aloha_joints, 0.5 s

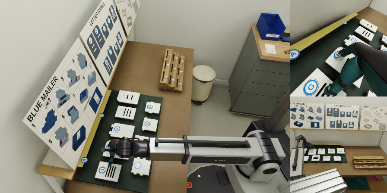R joints 10 92 129 -28 -74 97, 723 -195 70, 35 11 -93, -10 -98 -16, 93, tips 15 -10 122, 24 104 119, 7 105 123, -8 32 78, -18 32 70. Torso joints 546. Base. Camera 676 371 1139, -14 -65 -75, -98 18 3
[0.177, 1.607, 0.129, -0.491, -1.291, 1.696, 1.00, 0.015, -0.010, 0.122, 0.024, 0.104, 0.119, 0.007, 0.105, 0.123, -0.008, 0.032, 0.078, -0.018, 0.032, 0.070, 0.546, 0.000, 0.000, 0.000]

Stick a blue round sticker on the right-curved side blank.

[0.167, 1.611, 0.160, -0.507, -1.435, 1.628, 1.00, 0.015, -0.010, 0.123, 0.024, 0.104, 0.119, 0.006, 0.105, 0.122, -0.009, 0.031, 0.077, -0.018, 0.032, 0.071, 0.546, 0.000, 0.000, 0.000]
